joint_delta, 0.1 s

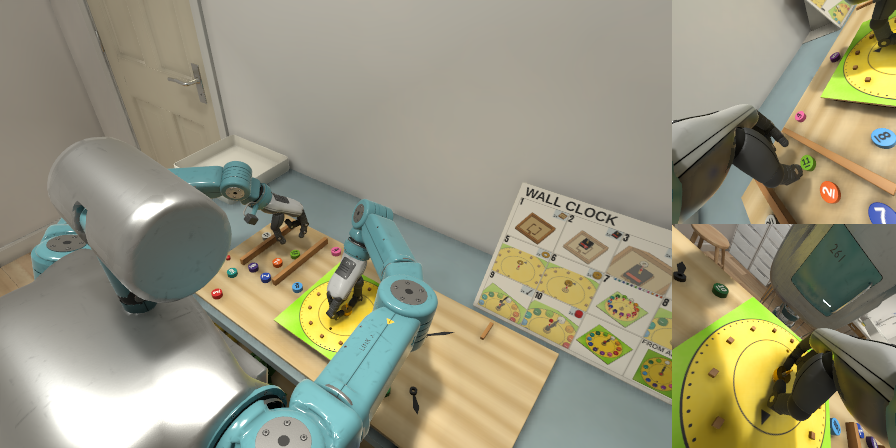R joints 89 -2 -86 49 109 -106 -121, 474 -6 41, 0 0 -100, -100 8 0, 10, tips 17 29 107, 18 63 108, 7 45 62. L joints 83 59 -76 109 63 -58 30, 556 234 81, 0 0 -100, -91 42 0, 21, tips 15 -22 124, 15 -72 126, 6 -44 74. Torso joints 227. Base. Camera -8 -421 801, 58 52 -62, 64 -77 -4

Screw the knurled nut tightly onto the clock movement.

R499504501509500502506490t501509496i502488494m500500500 L500500500500500500500499t500501500i500499499m500500500 B500500500
